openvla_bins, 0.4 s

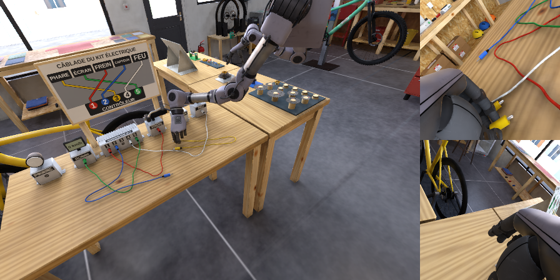R 179 -541 1364, 7 79 61, -91 -21 37, 96, tips 15 -12 123, 26 106 124, 5 106 125, -16 106 122, -40 102 103. L -171 0 1031, 5 76 64, -5 -64 76, 7, tips 15 -34 124, 21 -57 125, 5 -55 125, -11 -40 58, -27 -38 54. Base. Camera 672, -7 -77 -63

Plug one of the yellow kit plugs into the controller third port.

128 128 128 128 128 128 255 128 128 128 128 128 128 128 128 128 128 128 128 128 128 128 115 138 88 134 193 183 0 128 128 128 128 128 128 128 128 128 128 128 128 128 127 127 128 128 128
